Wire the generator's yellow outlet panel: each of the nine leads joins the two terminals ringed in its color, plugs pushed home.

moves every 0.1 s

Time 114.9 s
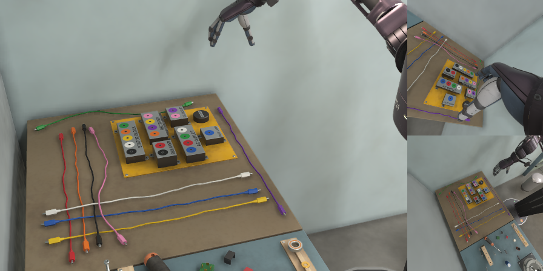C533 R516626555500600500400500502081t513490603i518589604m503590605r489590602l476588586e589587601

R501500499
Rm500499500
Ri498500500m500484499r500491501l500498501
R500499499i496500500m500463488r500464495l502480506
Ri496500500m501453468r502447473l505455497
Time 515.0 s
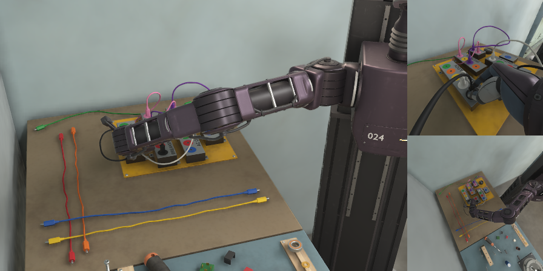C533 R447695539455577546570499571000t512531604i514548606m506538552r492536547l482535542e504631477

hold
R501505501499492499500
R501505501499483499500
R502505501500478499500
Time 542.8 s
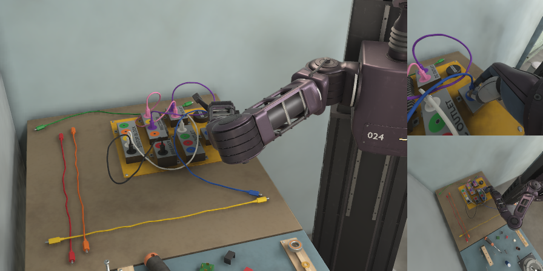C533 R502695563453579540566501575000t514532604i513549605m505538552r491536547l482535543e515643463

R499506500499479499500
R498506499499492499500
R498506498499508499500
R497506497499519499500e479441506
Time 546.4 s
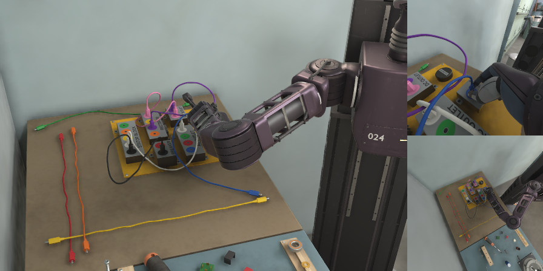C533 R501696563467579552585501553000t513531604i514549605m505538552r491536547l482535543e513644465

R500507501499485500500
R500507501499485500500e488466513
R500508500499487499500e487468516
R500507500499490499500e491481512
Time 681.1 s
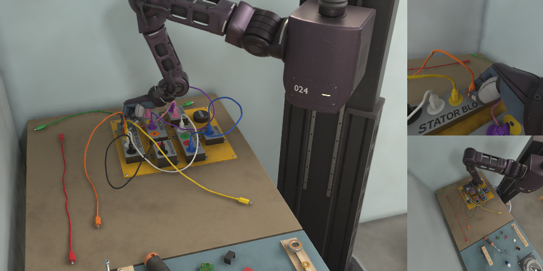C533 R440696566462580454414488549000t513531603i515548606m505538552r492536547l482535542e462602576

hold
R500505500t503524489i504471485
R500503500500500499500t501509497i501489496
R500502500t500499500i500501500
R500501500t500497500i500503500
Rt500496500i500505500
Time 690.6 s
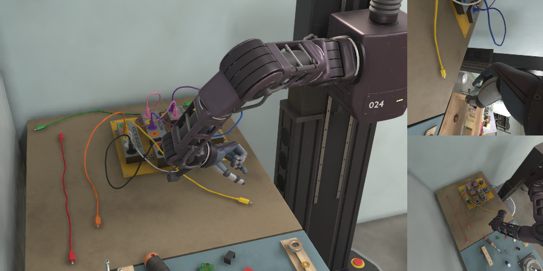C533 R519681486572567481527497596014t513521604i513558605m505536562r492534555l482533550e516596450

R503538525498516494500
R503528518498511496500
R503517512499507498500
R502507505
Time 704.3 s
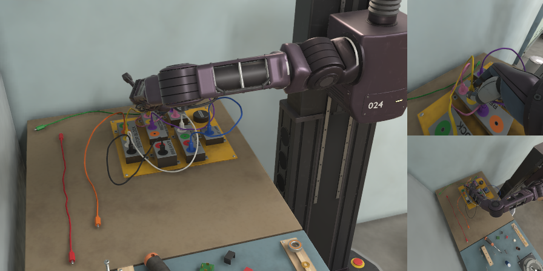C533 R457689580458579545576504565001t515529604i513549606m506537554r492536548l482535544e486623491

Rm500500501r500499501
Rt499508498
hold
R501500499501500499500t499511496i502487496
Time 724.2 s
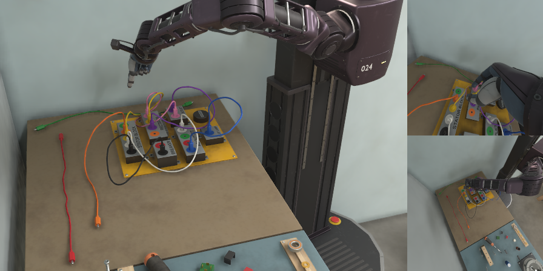C533 R448654556469595498491500600008t512524604i513555605m506537562r492534555l482533550e518583503

R495503470502482491500
R495503469503481491500
R495502469503481492500
R495502469503481492500
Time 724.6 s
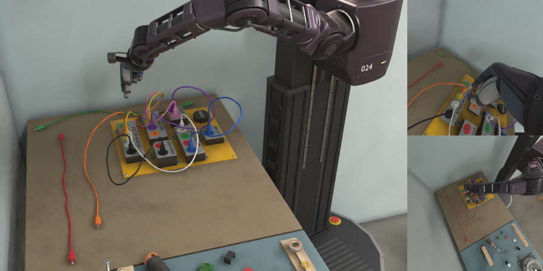C533 R446655544482598495466499594008t512524604i513555605m506537562r492534555l482533550e519582503

R495503468503481492500
R495503468504481492500
R495503468505481493500
R495502468506482494500
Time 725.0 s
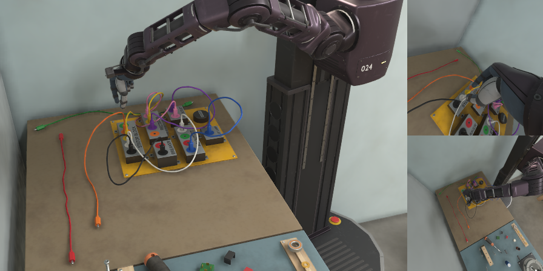C533 R443657532493600497444499583008t512524604i513555605m506537562r492534555l482533550e520582502

R495503468506481494500
R495503468506481494500
R495503468506481494500
R495503467507481494500
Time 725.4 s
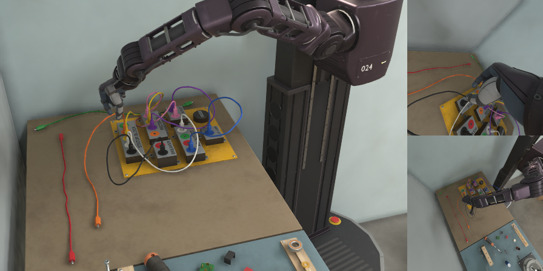C533 R442658521501600504427498568008t512524604i513555605m506537562r492534555l482533550e520584501

R495503467507481495500
R496503467507482496500
R496503467508482496500
R496503468508481497500
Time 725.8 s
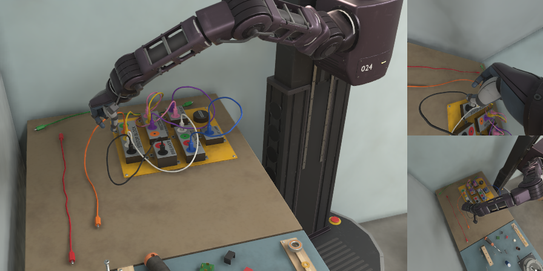C533 R439660507505598517411497545008t512524604i513555605m506537562r492534555l482533550e519587499

R496503468508481497500
R496503468508481498500
R497503468508482498500
R497504468508482499500
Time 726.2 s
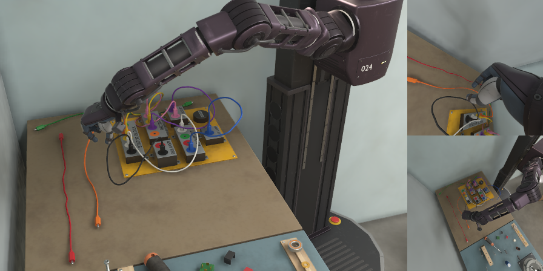C533 R437661495503596529402497521008t512524604i513555605m506537562r492534555l482533550e519592497

R497505468509481500500
R496512468509481500500
R497519468508482500500
R497528471507483501500
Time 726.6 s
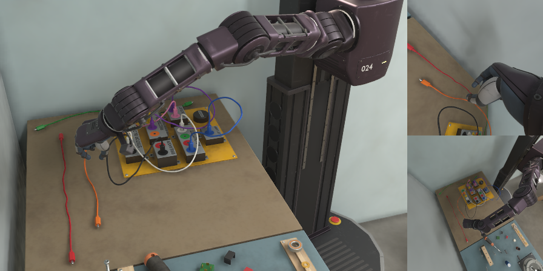C533 R435665483495591540400497496008t512524604i513555605m506537562r492534555l482533550e517600494

R498532475506485501500
R499526483504490501500
R500517490503494501500
R500508496501497501500
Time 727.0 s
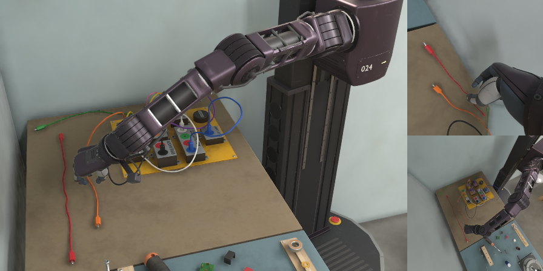C533 R434675475488588546402496481008t512524604i513555605m506537562r492534555l482533550e516610493

R501502499
hold
hold
R502501501
R502508501e499511500
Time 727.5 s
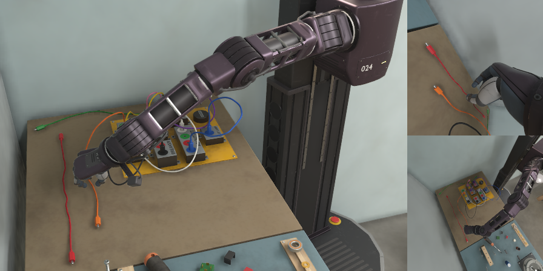C533 R433676475487588546402496480008t512524604i513555605m506537562r492534555l482533550e515611493

R502517501e499520501
R501524501e498528501
R501527501e499529502
R501525501e498528502
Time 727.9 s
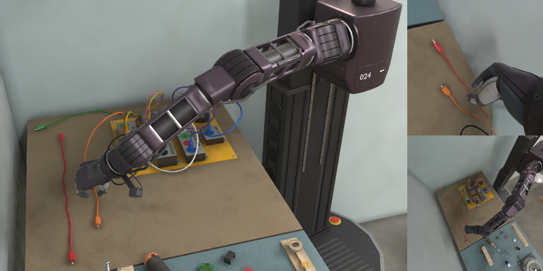C533 R433685475487588546402496480008t512524604i513555605m506537562r492534555l482533550e515620493

R502523501e499526501
R502519501e499523501
R502512501e500516501
Re501509500
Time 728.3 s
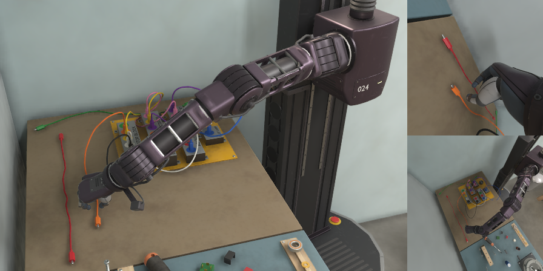C533 R433693475487588546402496480008t512524604i513555605m506537562r492534555l482533550e515628493

hold
hold
hold
hold
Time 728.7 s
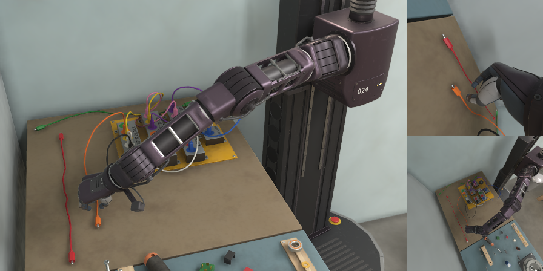C533 R434693475487588545402496480008t512524604i513555605m506537562r492534555l482533550e516628493

R501504502t500497500i499503500
R501509502
R501518503i500502500
R502523503500499500500
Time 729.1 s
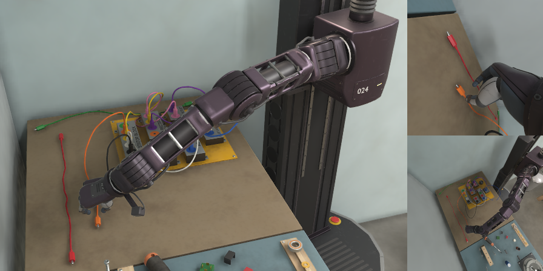C533 R433696475487588546402496480012t512522604i512557605m506537562r492534555l482533550e515631493

R502522503
R502516502
R501509501
R501505501
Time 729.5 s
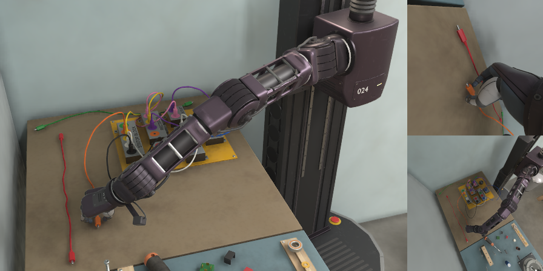C533 R433704476486588546402496479013t512522604i513557605m506537562r492534555l482533550e514636494

hold
Rt502500500
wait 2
Rt502505500i500496500
hold
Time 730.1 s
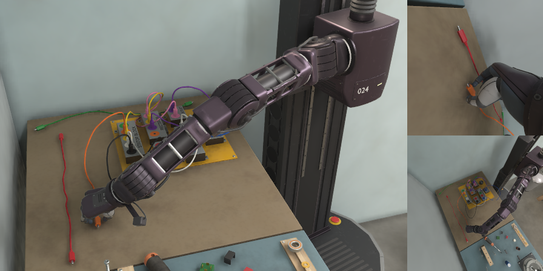C533 R433704475487588546402496479012t511522604i513556605m506537562r492534555l482533550e514637495

hold
Rt502505500i500496500
Rt502505500i500496500
Rt502506500i500496500
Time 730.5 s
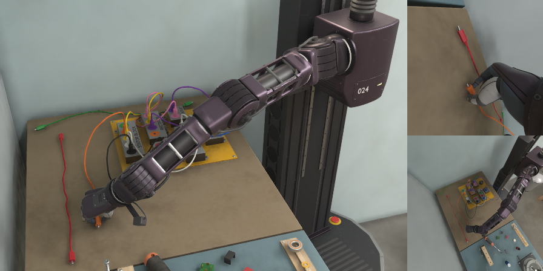C533 R434704475487588545402496479008t510524605i513552605m506537562r492534555l482533550e514637495

Rt502507500i500496500
Rt503507500i501495500
Rt502503499i500498500
Rt504514495i502489495r500500499l500500499
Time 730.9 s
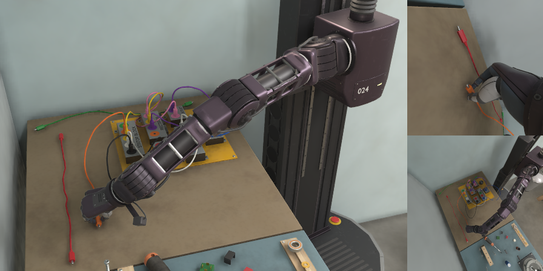C533 R433704475486588545402496479004t510527605i513549606m506537562r492534555l482533550e514637495

Rt505524490i504479490m500500497r500500497l501500498
Rt506530486i506472485
Rt505525489i505477489l501501498
Rm500500497r500500498l501500498
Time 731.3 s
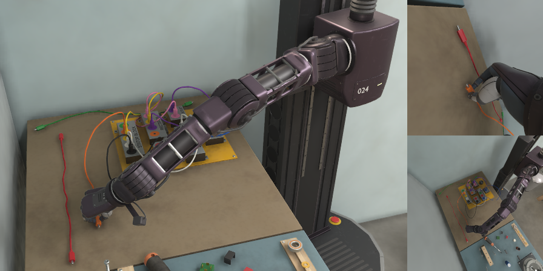C533 R433704475486588545402496479000t511529604i513547605m506537559r492534552l483533548e514637495

Rr500500498l500500498
Rm500500497r500500498l500500498
hold
Ri505477488m500500498r500501498l500501498
R502498502
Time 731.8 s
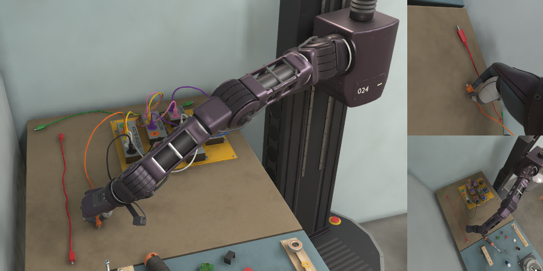C533 R433704475486588545402496479000t511530604i513548605m506537555r492534550l482533545e514637495

R504494502
R508484502500499499500t504524489m500501498r499501499l500501499
R513473503t503518493i503483492r499501499
R520464506500498500500t502511496i502490496r500501498l500501499
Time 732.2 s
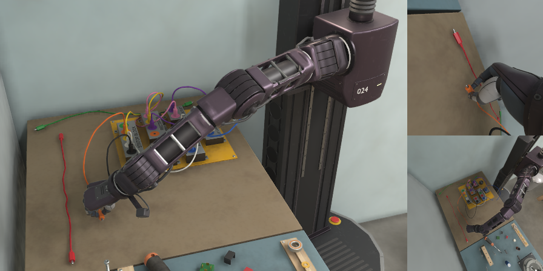C533 R436697476487588545403497478000t510530604i516547605m506538553r491536548l482535543e517629492

R528461509500497501500t503513496i501488495
R537467513500497501500t505516494i501485493
R544478515500497500500t505518493i502483492
R550489516501496499500t505521492i502481491
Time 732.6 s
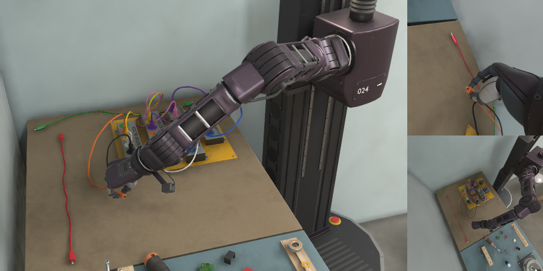C533 R450686480484589544404496473000t509531603i520546605m506538553r492536547l482535543e531611486

R554496517501496499500t507522491i499479489
R557499518501496500500t507522490i498480489
R558501518501496500500i502479489
R557501517501496499500
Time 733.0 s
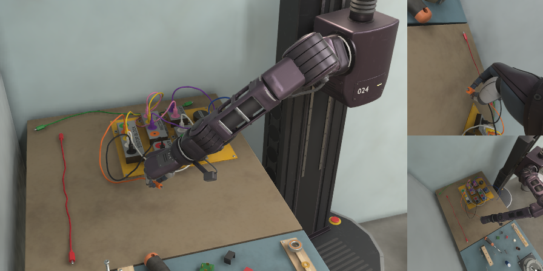C533 R469685486481588543405495468000t506532603i514547604m506538553r492536547l482535543e550604480

R557501518500496499500
R556501518500496499500
R555502517501496499500
R552505516501496499500
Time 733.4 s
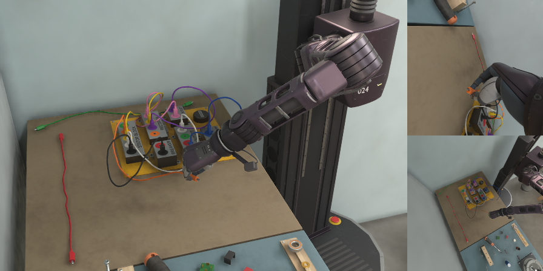C533 R492686493479588542408496462000t506532603i514547604m506538553r492536547l482535543e570603477

R548510515501497500500
R540518513501497500500
R531526510
R523530508500499499500t509519492i503481491
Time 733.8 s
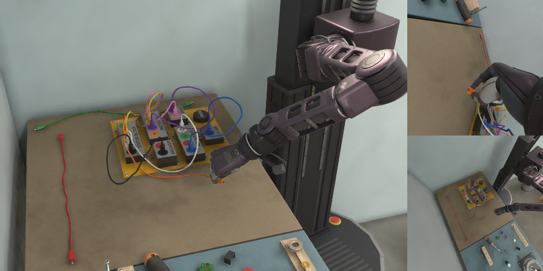C533 R507693497477588542409496459000t506532603i514547604m506538553r492536547l482535543e586612476

R518530506500499499500t508512496i502488495m500500499e512529495
R512525505t507509498i501491497
R507519503
R503512501
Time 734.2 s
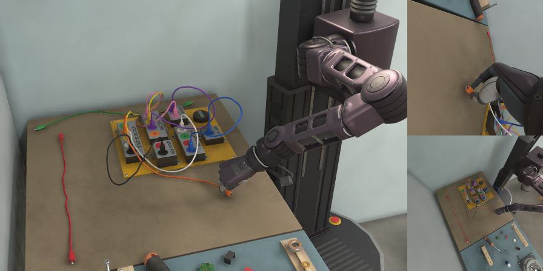C533 R511702499477588542409496458000t508530604i514548605m506538552r492536547l482535543e590622474

R501506500
R501502500
R501500501t502511496
hold
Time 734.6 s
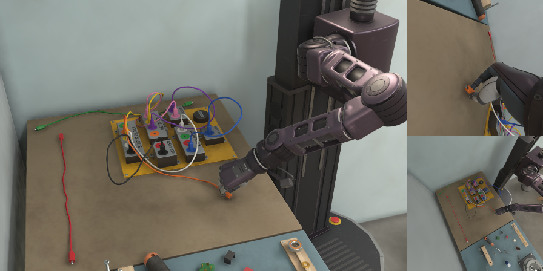C533 R511703499477588541409496458000t508530604i514548605m506538552r492536547l482535543e591624474

R500500501
hold
Rt502505499i501495498
Rt501500500i500501500
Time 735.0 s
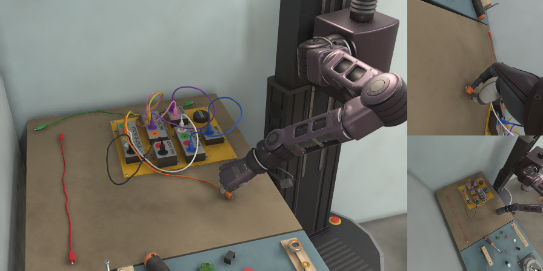C533 R511704499477588541409496458000t507530604i514548605m506538552r492536547l482535543e590624474

Rt500498500i499502500
Rt500496500i499504500
Rt502492500i500508500m500500502r500500501l500500501
Rt504493500i500507500m500499506r500498505l500500503
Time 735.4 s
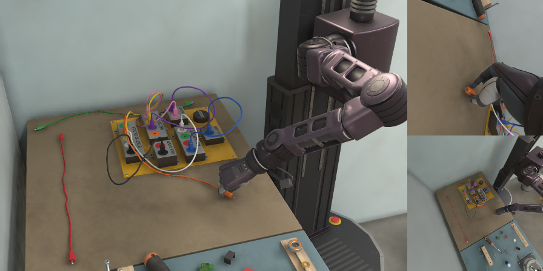C533 R511704499477588541409496458010t508524604i513554605m506538553r492536547l482535543e590624474

Rt504496500m500499504r500499504l500499503
Ri499502500m499500505r500498504l501498504
Rt502500500m499500505r500499504l500499503
Rm500500502r500500504
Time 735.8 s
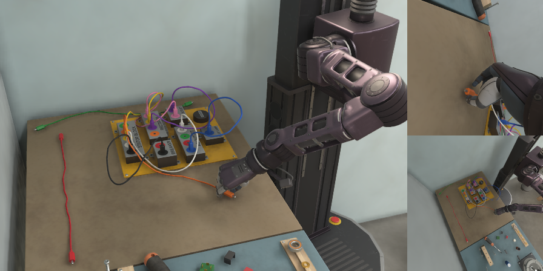C533 R511704499477588541409496458013t512521604i513558605m505537559r492533553l482533547e590624474

R501498501m500500502l500500501
R501496501m500500502l501499502
R501488501
R500478501l500500501
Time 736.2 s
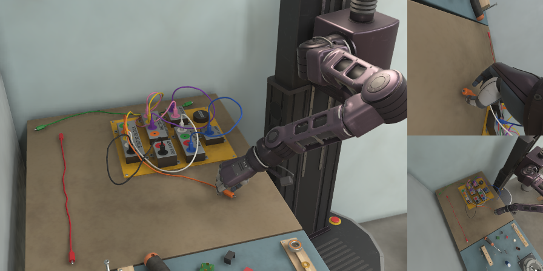C533 R511701499477588541409497458013t512521604i513558605m505536562r492534555l482533550e591622474

R500472501
R501476501
R501484501
hold
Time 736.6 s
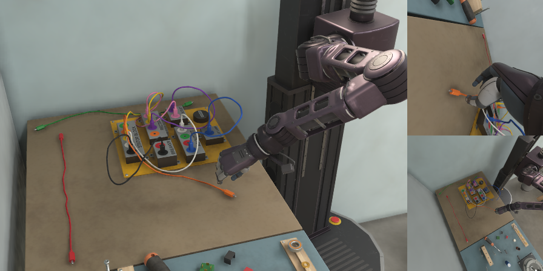C533 R511693499477588541409496458013t512521604i513558605m505537562r492534555l482533550e591613477

hold
hold
hold
hold
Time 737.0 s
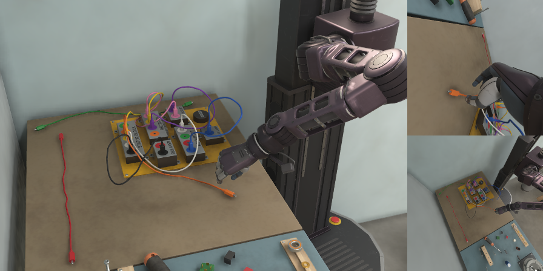C533 R511693499477588541409496458013t512521604i513558605m505537562r492534555l482533550e591612477

hold
R500500501
hold
hold
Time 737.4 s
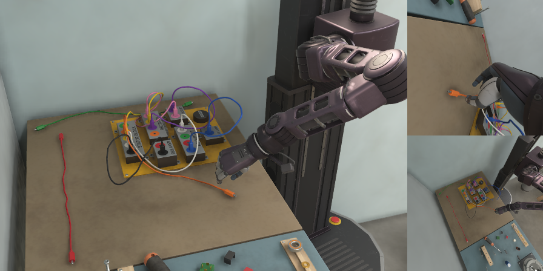C533 R511693499477588541409496458013t512521604i513558605m505537562r492534555l482533550e591612477

hold
hold
hold
hold
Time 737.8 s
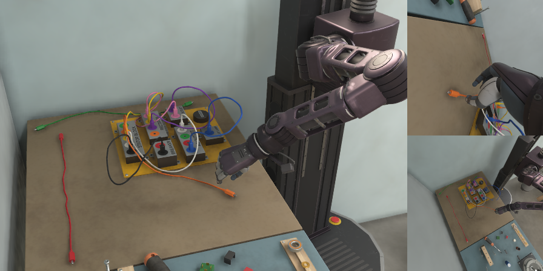C533 R511693499477588541409496458013t512521604i513558605m505537562r492534555l482533550e591612477

hold
hold
hold
R500495501
R500488501
